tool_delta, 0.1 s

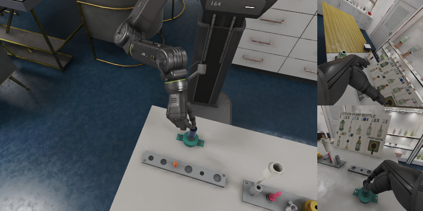R 101 550 319, 52 83 -22, -37 -1 -93, 0, tips 13 32 104, 15 42 103, 6 36 61, -8 34 54, -18 33 49. L 394 234 277, -67 32 -67, -74 -35 57, 81, tips 13 10 103, 18 -89 104, 3 -89 105, -11 -90 102, -24 -88 86. Base. Camera 640, 0 81 58, 100 0 0

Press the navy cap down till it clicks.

R492500512501500498500t500499501i498508503m500500502r500500502l500500501 L500500501
